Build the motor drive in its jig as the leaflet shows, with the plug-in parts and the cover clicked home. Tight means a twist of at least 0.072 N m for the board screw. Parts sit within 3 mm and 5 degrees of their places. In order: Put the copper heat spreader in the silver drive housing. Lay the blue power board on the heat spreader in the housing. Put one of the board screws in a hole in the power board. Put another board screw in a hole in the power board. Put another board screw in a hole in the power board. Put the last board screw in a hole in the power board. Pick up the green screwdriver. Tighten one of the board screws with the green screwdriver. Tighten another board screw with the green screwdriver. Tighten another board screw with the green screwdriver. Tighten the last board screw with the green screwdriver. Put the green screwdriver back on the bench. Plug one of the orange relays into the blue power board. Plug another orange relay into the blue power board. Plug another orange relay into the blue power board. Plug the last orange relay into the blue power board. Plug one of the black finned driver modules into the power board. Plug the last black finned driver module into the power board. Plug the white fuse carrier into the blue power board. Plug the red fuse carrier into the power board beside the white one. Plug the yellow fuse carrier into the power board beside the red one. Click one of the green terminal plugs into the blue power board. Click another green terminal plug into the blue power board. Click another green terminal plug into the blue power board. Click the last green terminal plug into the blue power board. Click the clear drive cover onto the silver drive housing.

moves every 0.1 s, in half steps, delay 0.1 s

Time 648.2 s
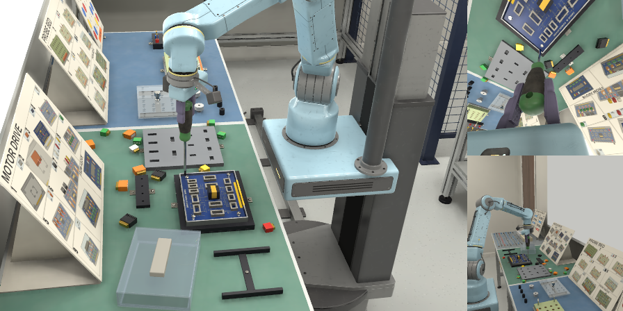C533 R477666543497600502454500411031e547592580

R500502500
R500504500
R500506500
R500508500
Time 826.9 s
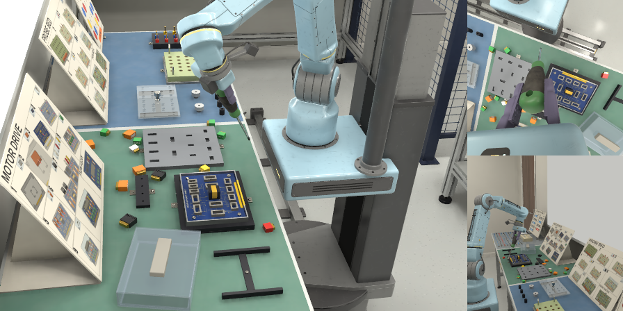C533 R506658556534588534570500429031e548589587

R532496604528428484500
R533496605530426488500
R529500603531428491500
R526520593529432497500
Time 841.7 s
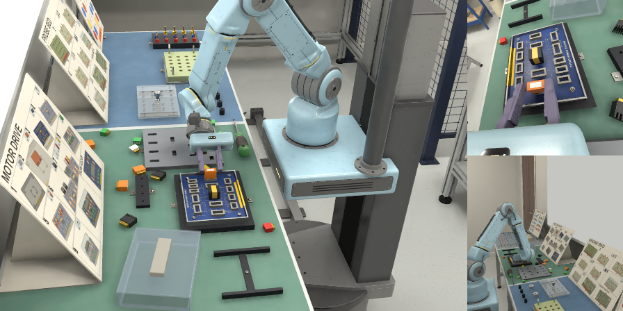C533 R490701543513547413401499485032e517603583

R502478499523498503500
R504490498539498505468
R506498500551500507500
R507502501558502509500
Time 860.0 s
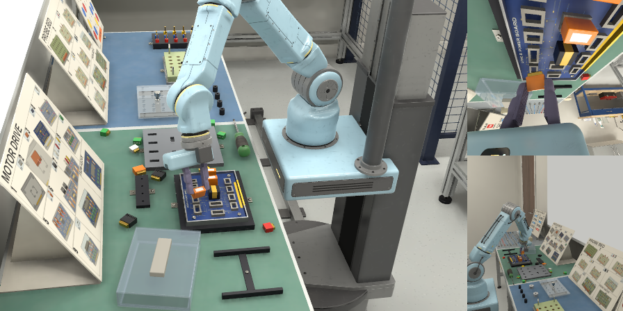C533 R490697518516593466589502546027e508602598

R541498472465536489500
R524508486478524494500
R512516493488512498500
R506518498496504500500
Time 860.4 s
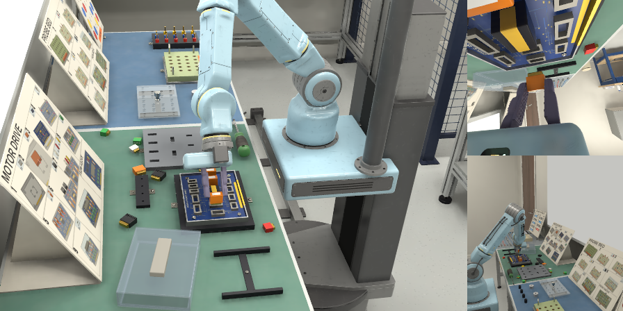C533 R501696511511577437598501518027e502605605

R502514499
R500506500
hold
hold
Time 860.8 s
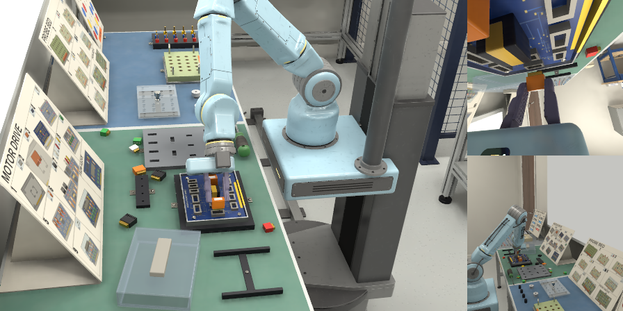C533 R502699510509574434599501515027e499607605

hold
R500506500
R500510500
R500512500
R501508502
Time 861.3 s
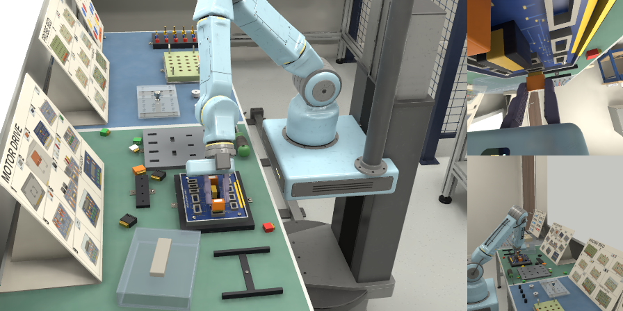C533 R502701511509574434599501515027e499608604

R501510502
R500512500
R500516500502500499500
R500520500
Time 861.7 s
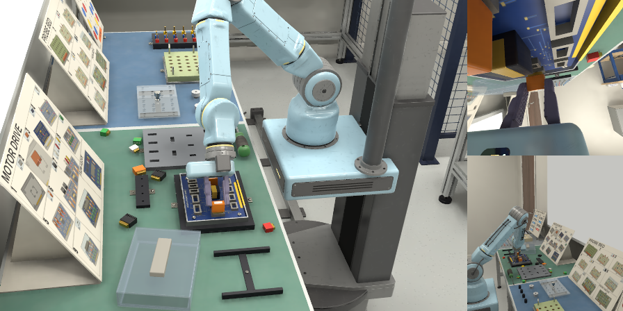C533 R502702511509574433599501515027e497609604

R500520500
hold
hold
R500510500
R500504500
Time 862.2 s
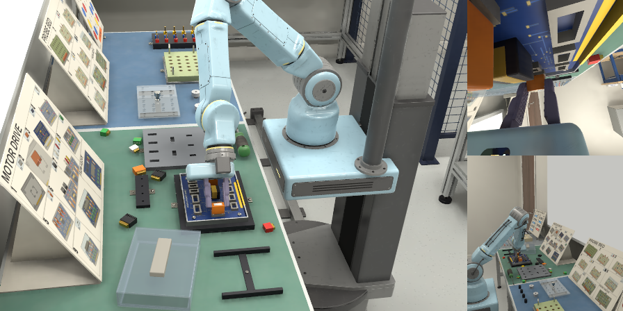C533 R502703511509574433599501515027e497610604

R500502500
R500500500
R500498500
hold
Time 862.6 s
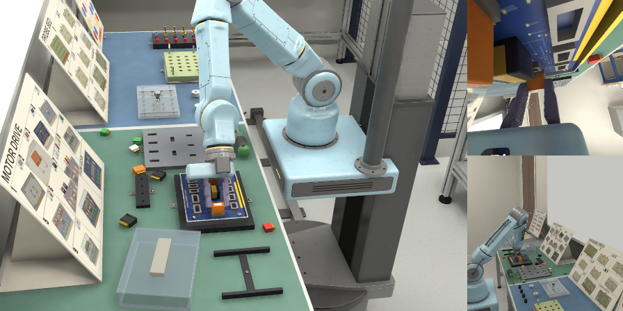C533 R502703511509575434599501515027e497609603

hold
R500498500500500500510
R500498500500500500505
hold
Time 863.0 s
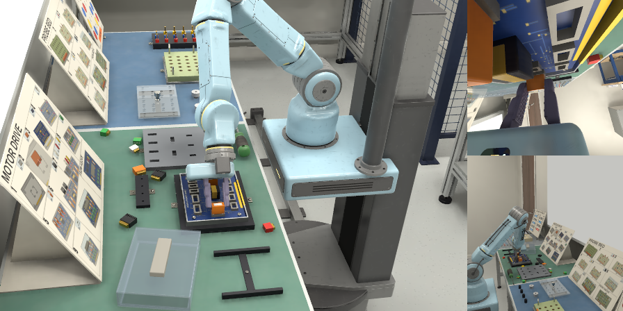C533 R502703511509575434599501515027e498609603

hold
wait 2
R501492502
R501484502
R497474508504498500500
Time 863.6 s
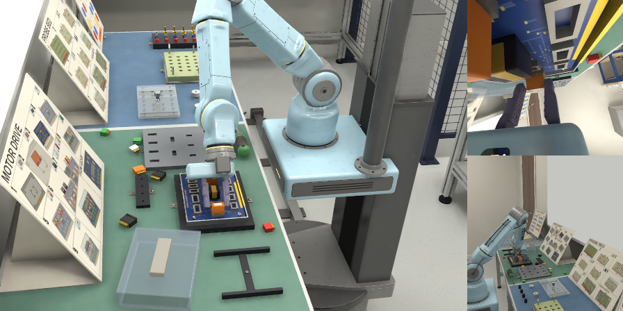C533 R502702511509575434599501515032e498609604

R486472514514496503500
R464486534531490507500
R441504557548486511500e561468464
R420510574560482514500e550482453
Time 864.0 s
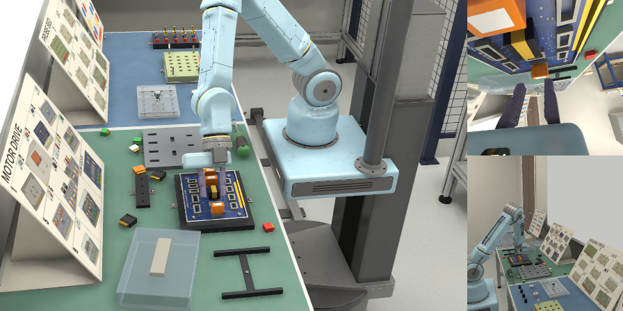C533 R498698515510582444598501519032e507601602

R409512583569480519500e535498444
R402512588573480524500e520512440
R396512593576478527500e508522436
R394510594576478531500
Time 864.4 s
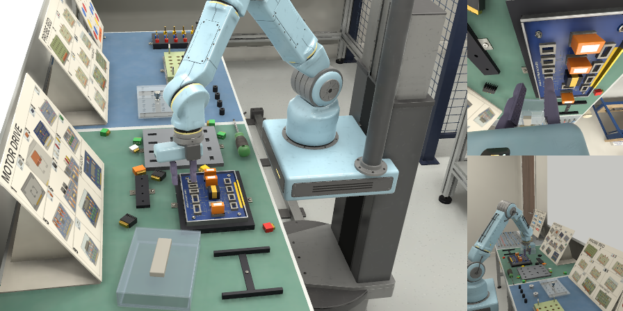C533 R480700532503599489595501532032e515600592

R399508590572478533500
R417506571557482528500
R440506549539488521500
R467510529523492514500
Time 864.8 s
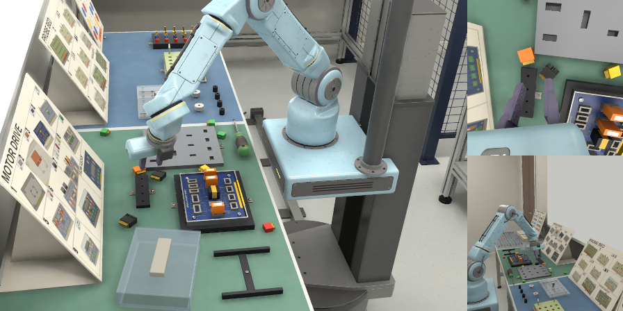C533 R461701549482592534589501545032e515607579

R488518512511496506500
R496516502
hold
hold
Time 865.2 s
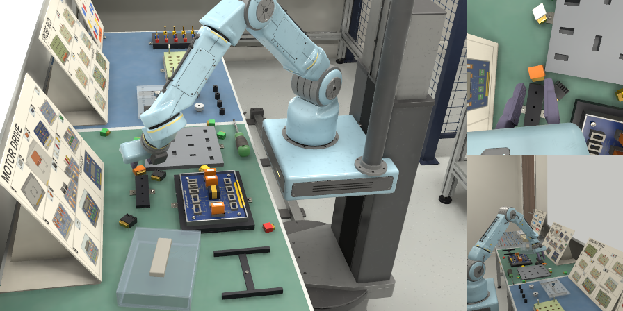C533 R454703555474585546587501549032e514610575

hold
hold
R501504502
R500510504500498500500
R495520509
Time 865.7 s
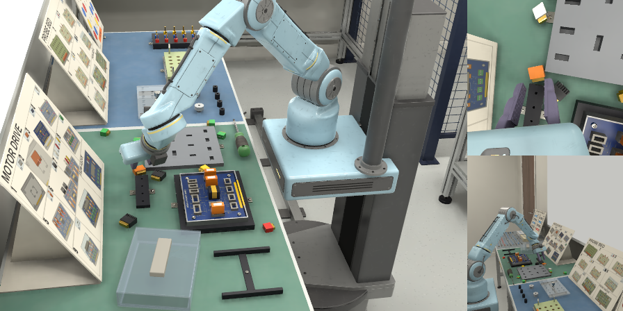C533 R454704555473585546587501549032e514610575

R494526511
R494526511
R495518509
R495510504
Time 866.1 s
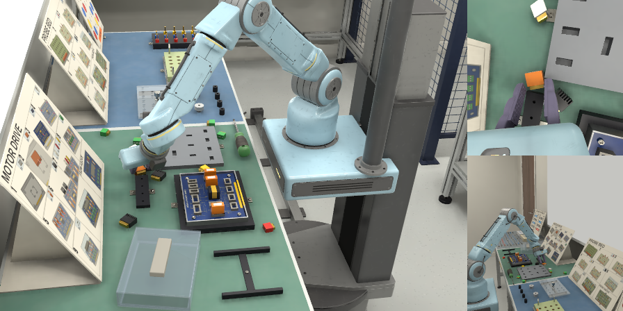C533 R453709557473585546587501550032e512612575

R496502502
R498500501
hold
R498500501500500500468
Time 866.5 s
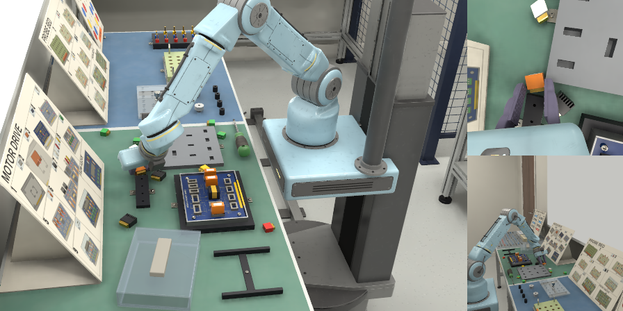C533 R453710557473585546587501550032e511612575

hold
R500500500
hold
hold
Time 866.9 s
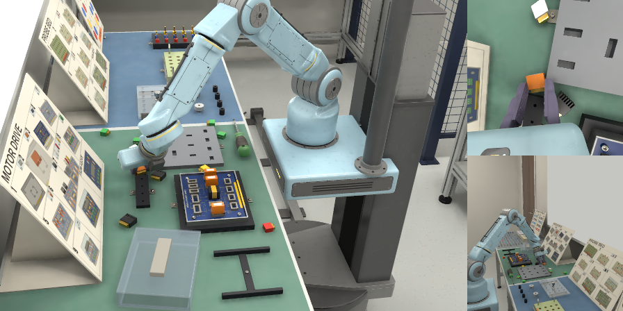C533 R452710558473585546587501550027e511612575

hold
R500494500
R501486502500502500500
R508474508500506500500
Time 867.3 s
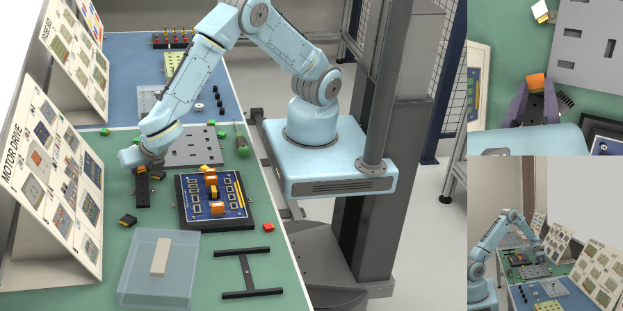C533 R452709558473585546587501550027e511612575

R520468518500514500500
R547472541502532499500
R563484552502542499500
R560494551500542500500
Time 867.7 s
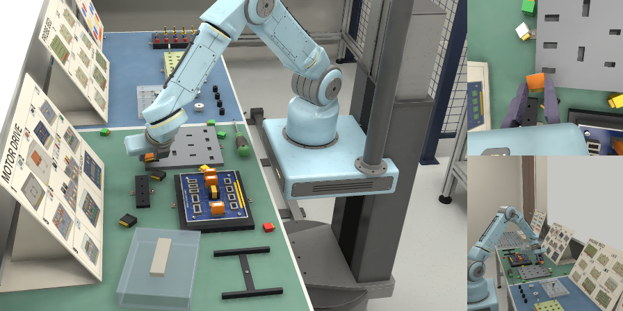C533 R459703563481585550594501535027e515607578

R549500540500534500500
R526508522501518497500
R509514507
R501516502500502500500
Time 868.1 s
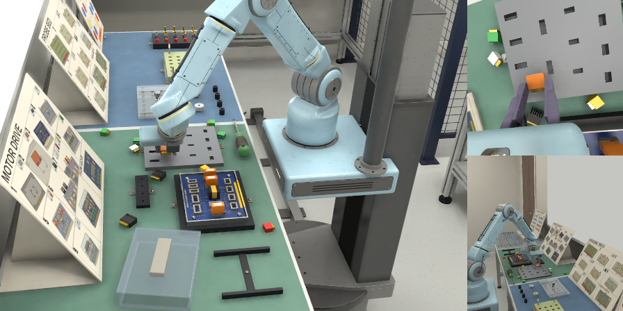C533 R468704570491585552599501516027e517604581

R500512500
R500510500
R500510500
R500508500
